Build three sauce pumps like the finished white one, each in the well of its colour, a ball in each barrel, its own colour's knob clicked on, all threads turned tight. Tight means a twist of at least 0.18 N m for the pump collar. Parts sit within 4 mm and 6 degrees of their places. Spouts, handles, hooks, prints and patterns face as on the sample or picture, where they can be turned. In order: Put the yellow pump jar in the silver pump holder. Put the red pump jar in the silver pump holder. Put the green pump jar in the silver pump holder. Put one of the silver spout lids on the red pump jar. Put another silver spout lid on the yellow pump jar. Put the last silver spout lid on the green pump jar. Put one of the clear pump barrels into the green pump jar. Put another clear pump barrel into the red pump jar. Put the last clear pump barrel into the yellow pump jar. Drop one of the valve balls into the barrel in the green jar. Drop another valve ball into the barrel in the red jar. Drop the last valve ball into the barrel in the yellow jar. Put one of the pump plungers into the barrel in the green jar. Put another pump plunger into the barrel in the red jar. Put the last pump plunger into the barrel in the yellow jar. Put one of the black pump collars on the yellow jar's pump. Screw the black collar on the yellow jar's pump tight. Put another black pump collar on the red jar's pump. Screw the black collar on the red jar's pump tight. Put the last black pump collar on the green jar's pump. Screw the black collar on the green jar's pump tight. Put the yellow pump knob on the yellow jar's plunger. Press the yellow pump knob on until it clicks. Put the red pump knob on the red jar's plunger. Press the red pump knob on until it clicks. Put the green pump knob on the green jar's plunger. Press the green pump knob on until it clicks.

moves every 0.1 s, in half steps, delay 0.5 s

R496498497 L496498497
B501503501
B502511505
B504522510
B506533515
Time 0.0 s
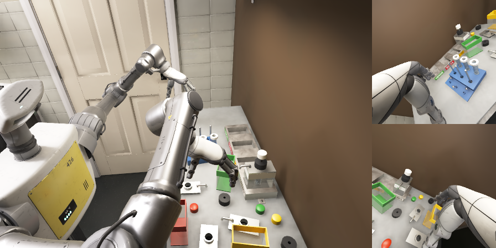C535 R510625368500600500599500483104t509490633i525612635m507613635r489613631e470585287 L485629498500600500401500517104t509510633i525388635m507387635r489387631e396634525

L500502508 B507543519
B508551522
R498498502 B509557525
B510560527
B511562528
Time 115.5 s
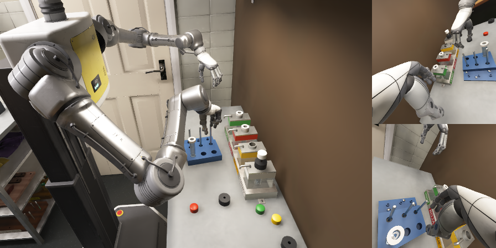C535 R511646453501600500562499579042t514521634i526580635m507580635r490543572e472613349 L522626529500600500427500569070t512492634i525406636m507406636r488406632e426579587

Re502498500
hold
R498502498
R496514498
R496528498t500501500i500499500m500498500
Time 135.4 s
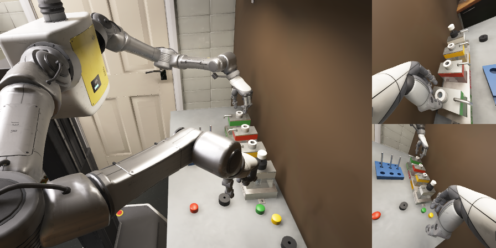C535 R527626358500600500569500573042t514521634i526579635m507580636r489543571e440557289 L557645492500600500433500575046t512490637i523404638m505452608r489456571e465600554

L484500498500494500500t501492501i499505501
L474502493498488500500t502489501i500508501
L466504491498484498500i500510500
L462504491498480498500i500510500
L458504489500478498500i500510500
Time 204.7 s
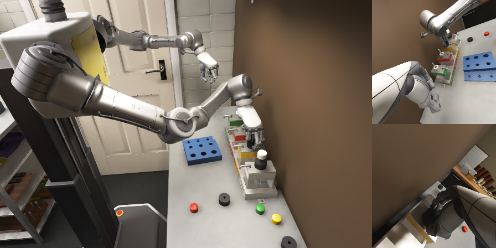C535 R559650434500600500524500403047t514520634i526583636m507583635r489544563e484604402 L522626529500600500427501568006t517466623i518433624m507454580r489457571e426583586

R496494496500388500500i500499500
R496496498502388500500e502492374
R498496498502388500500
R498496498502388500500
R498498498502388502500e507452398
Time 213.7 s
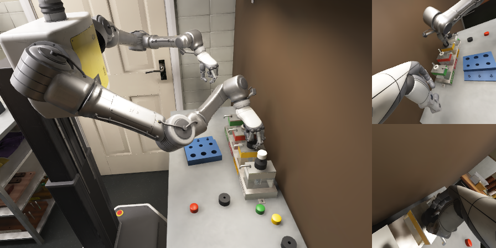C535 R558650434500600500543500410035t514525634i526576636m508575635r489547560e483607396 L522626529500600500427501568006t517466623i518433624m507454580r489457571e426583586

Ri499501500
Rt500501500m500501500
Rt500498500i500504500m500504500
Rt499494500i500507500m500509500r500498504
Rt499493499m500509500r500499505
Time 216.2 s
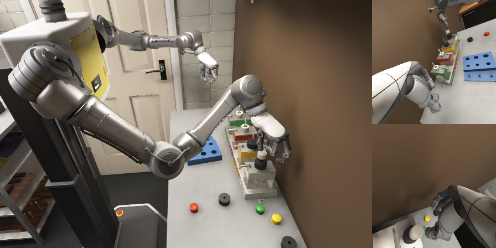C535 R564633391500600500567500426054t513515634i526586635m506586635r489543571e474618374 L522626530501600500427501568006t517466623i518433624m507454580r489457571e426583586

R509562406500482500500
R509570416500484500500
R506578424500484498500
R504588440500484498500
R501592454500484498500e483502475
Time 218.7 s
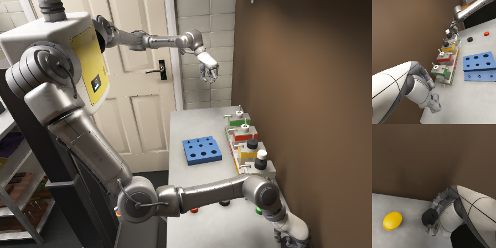C535 R570681346500600500588500453039t514522634i526577636m506577635r489543571e459624349 L522626529500600500427501568006t517466623i518433624m507454580r489457571e426583586

R496406510500476500500t501511499i500493499m499497499
R495394520500470500500t501511499i499493499m499495499r500500497e503476456
R495392530500468500500t501512498i499492498m499495498r500500497
R493398544500466500500t501513497i499491498m500495498r500500497
R492404560500466500500t501514497m500495498r500500497
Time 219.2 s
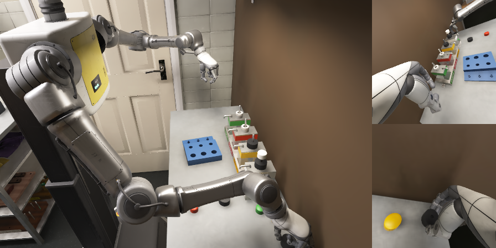C535 R570675347500600500590500457038t514522634i526576635m507576635r489543570e458623347 L522626529500600500427501568006t517466623i518433624m507454580r489457571e426583586

R492412572502466502500t501514497r500501497
R489424584502466502500t501514497r500501497
R489436592502466502500t501514497r500501497
R489446598500466502500t501514497r500501498
R487456602500466502500
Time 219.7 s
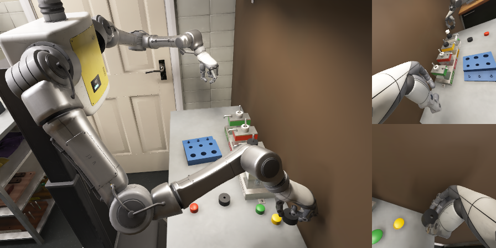C535 R568649356501600499599499484036t514523634i526575635m506574635r489543565e459618338 L522626529500600500427501568006t517466623i518433624m507454580r489457571e426583586

R487464606502464500500t501514497r500502499
R487470608502466500500
R487478610502466500500
R487480610502466500500
R487482610502466500500
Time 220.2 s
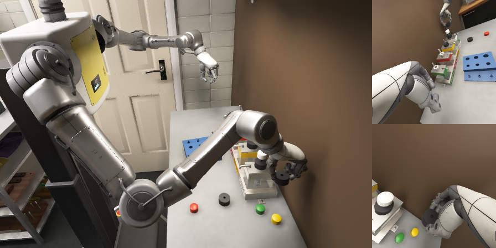C535 R566634380500600499599501514036t514523634i526575635m506574635r489545561e467614341 L522626529500600500427501568006t517466623i518433624m507454580r489457571e426583586

R487482608502466500500
R487484608502466500500
R487484608502466500500
R485486608500466500500
R485488608500466500500
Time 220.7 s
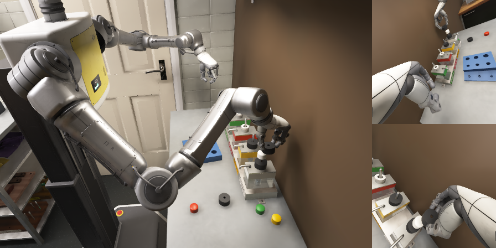C535 R563628409500600499590500543036t514523634i526575635m506574635r489547560e474611350 L522626529500600500427501568006t517466623i518433624m507454580r489457571e426583586

R487494610502466500500
R487500608502468500500
R487510602502468500500
R487520588502470500500
R490534560502478500500
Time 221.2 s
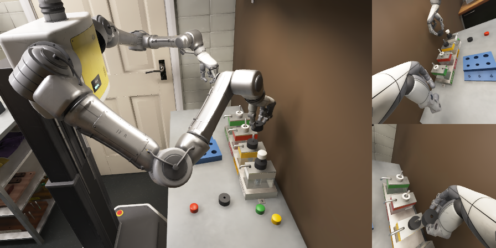C535 R560625437500600499573501568036t514523634i526575635m506574635r489547560e483607364 L522626529500600500427501568006t517466623i518433624m507454580r489457571e426583586

R493536530502486500500
R496524506
R498508498
R498500496500500498500
hold
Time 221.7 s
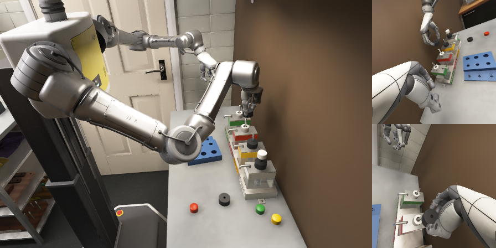C535 R558629462499600499553501585036t514523634i526575635m506574635r489547560e488603378 L522626530500600500427501568006t517466623i518433624m507454580r489457571e426583586

hold
R500508498502500502500t502517497i498490498m500495499
R502520498t503522495i498487497m500492498
R500528498t503523494
R500528498t503524494i498484496m500490497e502496496
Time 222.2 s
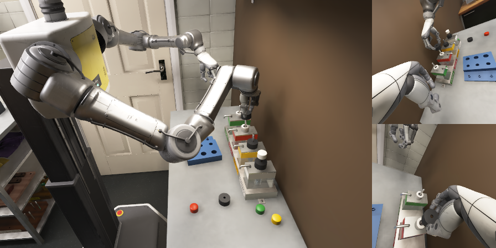C535 R557632463500600499550501587036t514523634i526575635m506574635r489547560e488604379 L522626529500600500427501568006t517466623i518433624m507454580r489457571e426583586

R498520498t503524494e508488488
R498510498t503524494e510486488
R496508498t503524494i498485496
R498508498t503524494
R498506498t503524494
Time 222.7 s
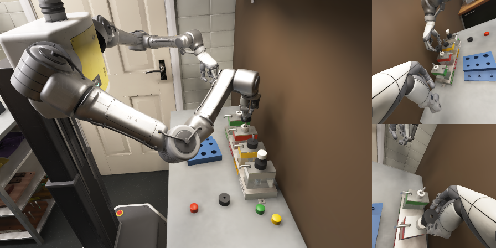C535 R558638463498600500550501587035t514524634i526575636m507574635r489547560e487604379 L522626529500600500427501568006t517466623i518433624m507454580r489457571e426583586

Rt503524494
Rt503524494
Rt503524494
Rt503524494
Rt503524494
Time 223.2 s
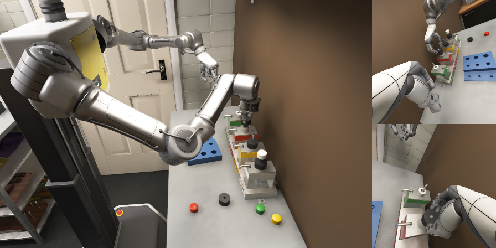C535 R558641463499600500550501587035t514523634i526575636m507574635r489547560e488603378 L522626529500600500427501568006t517466623i518433624m507454580r489457571e426583586

R496504498t503524494
R496514498t503524494
R496520496
R498518496
R498514498
R498512498
R496514498
R498512498
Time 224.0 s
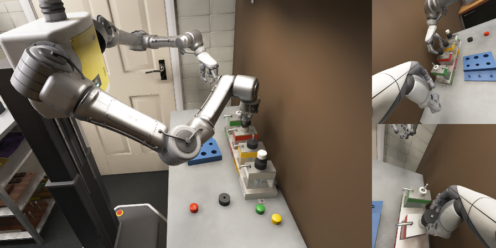C535 R558643463499600500550501587035t514523634i526575636m507574635r489547560e487604378 L522626529500600500427501568006t517466623i518433624m507454580r489457571e426583586

R498508498
hold
hold
hold
R498502498
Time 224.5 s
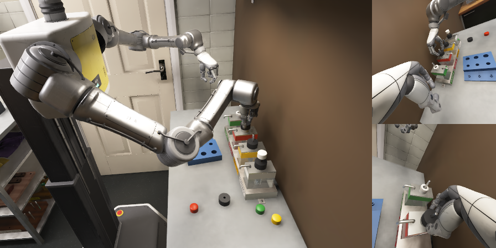C535 R558647463499600500550501587035t514523634i526575636m507574635r489547560e486605378 L522626529500600500427501568006t517466623i518433624m507454580r489457571e426583586

hold
hold
R496500500
hold
R494502500
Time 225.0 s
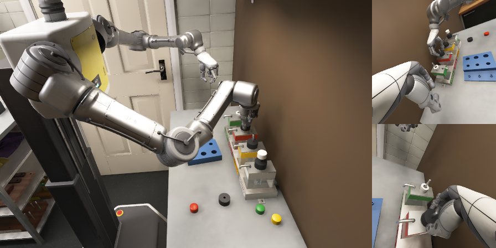C535 R558647463499600500550500587035t514523634i526575636m507574635r489547560e486605378 L522626529500600500427501568006t517466623i518433624m507454580r489457571e426583586

R494500498
R494498496
hold
R498498494
hold
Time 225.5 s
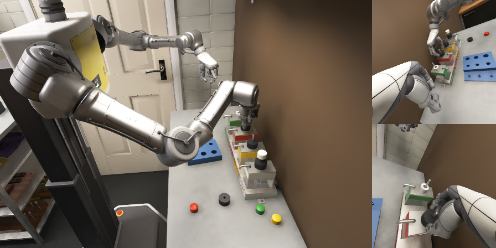C535 R558648463499600500550501587035t514524634i526575636m507574635r489547560e486606378 L522626529500600500427501568006t517466623i518433624m507454580r489457571e426583586

R500498496
hold
R498496500
hold
hold
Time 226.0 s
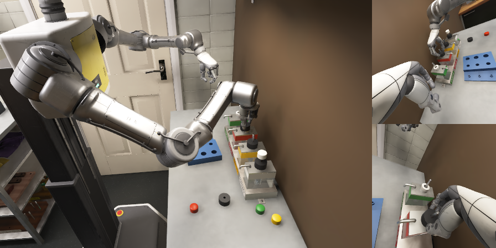C535 R558648463499600500550500587035t514524634i526575636m507574635r489547560e486606378 L522626530500600500427501568006t517466623i518433624m507454580r489457571e426583586

hold
hold
hold
R496496498
hold
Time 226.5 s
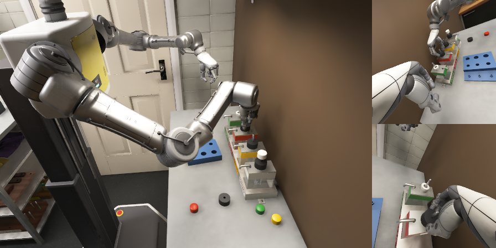C535 R558648463499600500550500587034t514524634i526575636m507573635r489547560e486606378 L522626529500600500427501568006t517466623i518433624m507454580r489457571e426583586

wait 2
R496498498500500498500
R496502498
hold
R496500498500506498500
R496500496500532498500e492510502
R496500496500560500500e486518506
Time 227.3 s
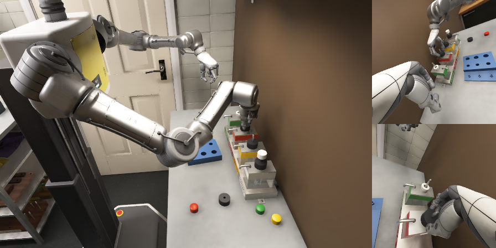C535 R558648463499600500550500587034t514524634i526575636m507573635r489547560e486606378 L522626529500600500427501568006t517466623i518433624m507454580r489457571e426583586

R496500496500574500500e486518514
R496500496500578500500e487518528
R496500498500580500500
R496500498498580500500
R496500500498580500500
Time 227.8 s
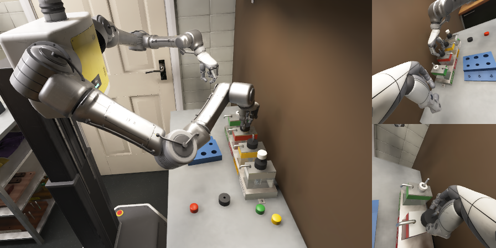C535 R558648463500600500567500574034t514524634i526575636m507573635r489547560e484608378 L522626529500600500427501568006t517466623i518433624m507454580r489457571e426583586

R496500500498580500500e486502578
R496500500498580500500
R496500500498580500500e510470570
R494502500498580500500e526452561
R496502498498580500500e532440559
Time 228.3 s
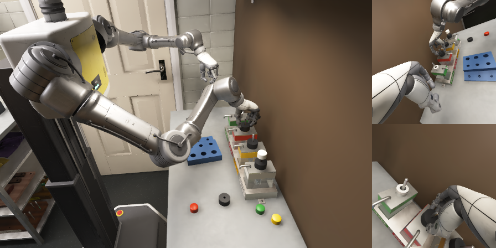C535 R558648462499600501599500514034t514524634i526575636m507573635r489547560e478614389 L522626529500600500427501568006t517466623i518433624m507454580r489457571e426583586

R496500498498580500500e530434569
R498500500498580500500t503518496i498489498m500493498e526426577
R500502500500580500500t501506499i499496499m500498499e521420587
R500502498500574502500t500499500i500501500m500501500e511416590
R498500496500548502500
